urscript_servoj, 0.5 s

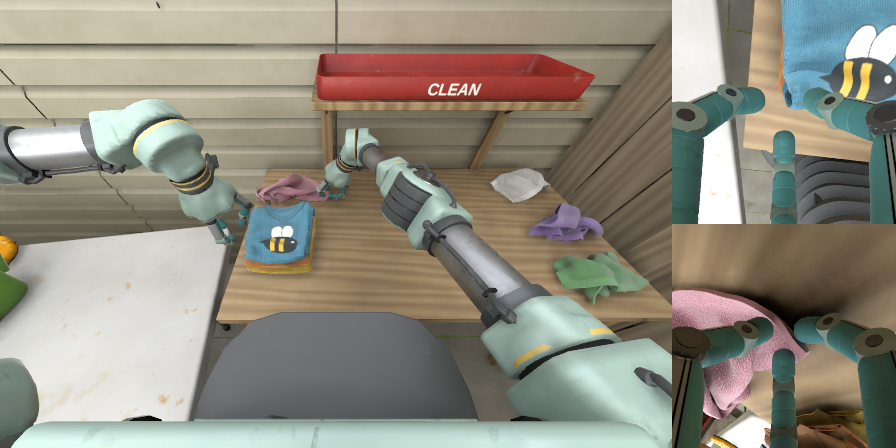R joints 79 -8 -70 15 -118 76 -10, 716 33 24, 22 38 -90, -96 -6 -27, 18, tips 0 -18 145, 15 9 145, -15 8 145. L joints 108 53 -101 126 -120 101 -9, 436 238 159, 17 0 -99, 63 -77 11, 33, tips 0 25 146, 21 -12 147, -21 -12 147. Torso joints 269. Base. Head 0 48. Camera 105 2 543, 67 0 -75, 0 -100 0
servoj([1.3789, -0.1422, -1.2161, 0.2620, -2.0628, 1.3252, -0.1776]) # right
rq_move(222) # right
set_thumb([0.000, -0.018, 0.145]) # right
set_index([0.015, 0.009, 0.145]) # right
set_middle([-0.015, 0.008, 0.145]) # right
servoj([1.8827, 0.9239, -1.7560, 2.1939, -2.0940, 1.7581, -0.1605]) # left
rq_move(196) # left
set_thumb([0.000, 0.025, 0.146]) # left
set_index([0.021, -0.012, 0.147]) # left
set_middle([-0.021, -0.012, 0.147]) # left
set_torso([0.269])
set_base([0.000, 0.000, 0.0000])
set_head([0.0002, 0.8382])

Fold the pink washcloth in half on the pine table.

servoj([1.3871, -0.1632, -1.1997, 0.2103, -2.0631, 1.3243, -0.2098]) # right
rq_move(255) # right
set_thumb([0.000, -0.001, 0.137]) # right
set_index([-0.005, -0.003, 0.133]) # right
set_middle([0.006, -0.004, 0.133]) # right
servoj([1.8876, 0.9230, -1.7544, 2.1923, -2.0899, 1.7621, -0.1634]) # left
rq_move(195) # left
set_index([0.022, -0.012, 0.146]) # left
set_middle([-0.021, -0.012, 0.146]) # left
set_torso([0.267])
set_base([0.000, 0.000, 0.0003])
